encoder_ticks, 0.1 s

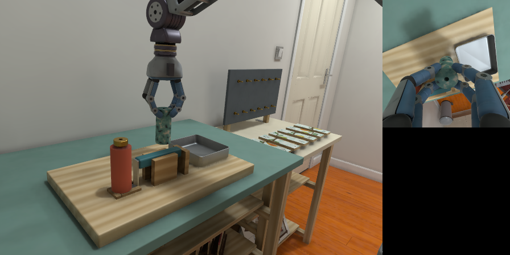R joints 81 43 74 0 64 117, 380 -661 173, 0 1 -100, -95 31 0, 19, tips 20 -16 146, 18 18 146, -18 18 146, -18 -17 146. Torso joints 431. Base. Camera 809 -100 347, -66 -69 -29, -73 68 6
2967,2533,2886,2048,2776,3384,19,20,-16,146,18,18,146,-18,18,146,-18,-17,146,431,0,0,2048

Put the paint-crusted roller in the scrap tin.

2971,2528,2893,2049,2774,3380,4,18,9,132,18,-19,125,-18,-19,125,-18,19,125,431,0,0,2048
